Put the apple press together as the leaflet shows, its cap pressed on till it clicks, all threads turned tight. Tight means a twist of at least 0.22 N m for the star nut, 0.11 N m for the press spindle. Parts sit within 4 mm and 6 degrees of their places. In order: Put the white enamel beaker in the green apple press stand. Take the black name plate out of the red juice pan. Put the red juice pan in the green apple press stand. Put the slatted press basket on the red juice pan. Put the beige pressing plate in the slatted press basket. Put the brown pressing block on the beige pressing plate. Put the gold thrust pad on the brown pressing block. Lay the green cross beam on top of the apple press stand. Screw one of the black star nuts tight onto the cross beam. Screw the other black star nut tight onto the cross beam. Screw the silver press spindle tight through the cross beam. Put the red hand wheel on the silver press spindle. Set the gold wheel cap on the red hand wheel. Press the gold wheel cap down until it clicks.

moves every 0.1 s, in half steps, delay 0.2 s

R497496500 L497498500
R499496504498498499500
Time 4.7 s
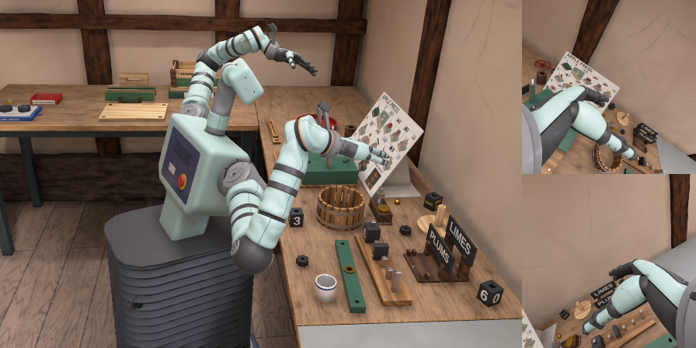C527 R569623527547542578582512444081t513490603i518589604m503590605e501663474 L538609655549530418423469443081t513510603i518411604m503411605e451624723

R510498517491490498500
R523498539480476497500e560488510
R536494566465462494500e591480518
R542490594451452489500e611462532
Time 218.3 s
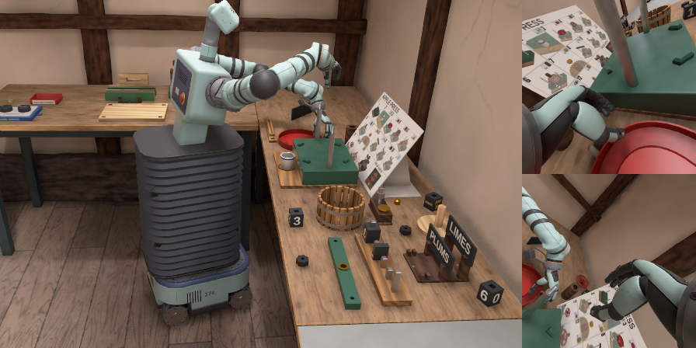C527 R570635708519594528553466578047t513510604i518569606m503570605e504613622 L568708744480595476423500564034t512484604i518438605m503437605e501661815

L496496505
hold
hold
hold
L496514502t500499500i500501500m500501500
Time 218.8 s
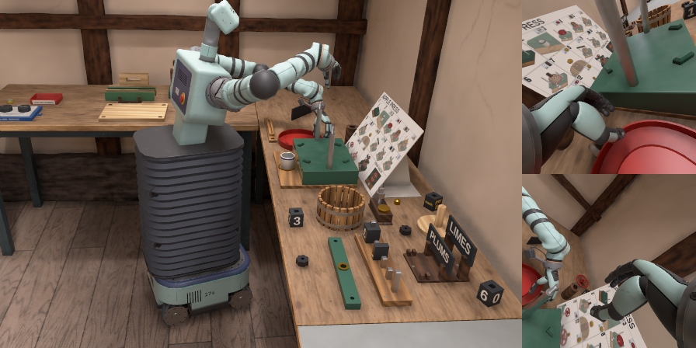C527 R570635709519594528553466578047t513510604i518569606m503570605e504613622 L568708745480595476423500564034t512484604i518438605m503437605e501661815

L496530505
L498536503
L497536500
L496530502
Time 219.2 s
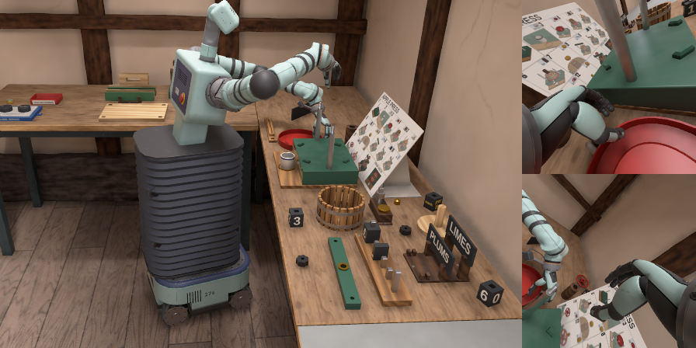C527 R570635708519594528553466578047t513510604i518569606m503570605e504613622 L568712745480595476423500564032t513483604i518439605m503438605e501664814

L497520500
L497508500
L496500502
hold
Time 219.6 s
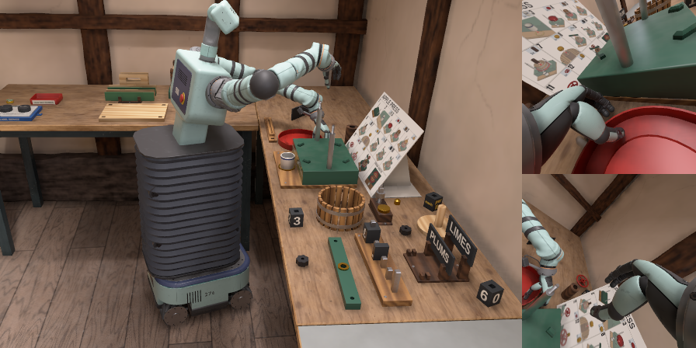C527 R570635709519594528553466578047t513510604i518569606m503570605e504613622 L568719745480595476423500564032t513483604i518439605m503438605e500667813

hold
Lt500497500i500502500m500503500
Lt500495500i500504500m500505500
Li500504500m500505500
L497496500t500496500i500504500m500505500
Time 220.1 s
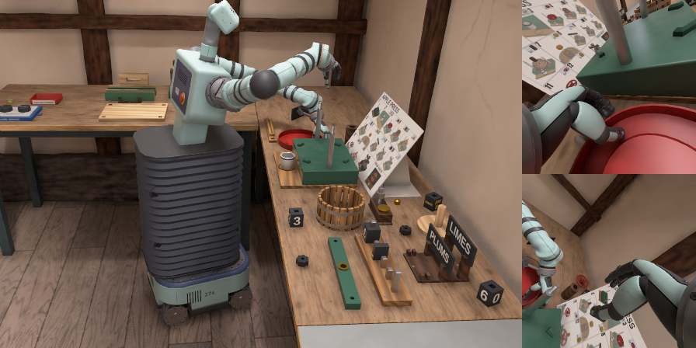C527 R570635709519594528553466578047t513510604i518569606m503570605e504613622 L568719745480595476423500564027t513481604i518441605m503441605e500667813

Lt500496500i500504500m500505500
Lt500496500i500504500m500505500
Lt500496500i500504500m500506500
Lt500496500i500504500m500506500
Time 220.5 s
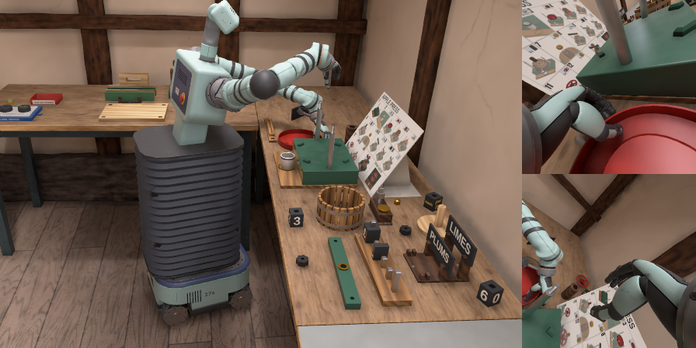C527 R570635709519594528553466578047t513510604i518569606m503570605e504613622 L568719745480595476423500564017t513476604i518446605m503447605e500667813

Lt500496500i500504500m500506500
Lt500496500i500504500m500506500
Lt500496500i500505500m500506500
Lt500496500i500505500
